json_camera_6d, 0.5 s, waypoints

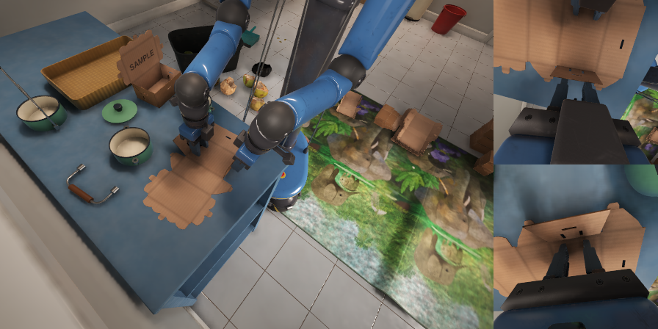R -147 -54 702, -9 53 84, 51 -70 50, 30. L -19 -7 637, -34 36 87, 51 -70 49, 30. Base. Camera 593, 10 -52 -85
{"right": {"position": [-0.147, -0.054, 0.702], "rotation": [-0.852, -0.481, 0.206, 0.514, -0.699, 0.496], "gripper": 0.030}, "left": {"position": [-0.019, -0.007, 0.637], "rotation": [-0.788, -0.612, -0.056, 0.511, -0.703, 0.494], "gripper": 0.030}, "base": [0.000, 0.000, 0.000]}

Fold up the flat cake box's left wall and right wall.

{"right": {"position": [-0.148, -0.053, 0.705], "rotation": [-0.853, -0.480, 0.206, 0.514, -0.701, 0.495], "gripper": 0.030}, "left": {"position": [-0.053, -0.016, 0.660], "rotation": [-0.768, -0.632, -0.103, 0.511, -0.702, 0.496], "gripper": 0.030}, "base": [0.000, 0.000, 0.000]}
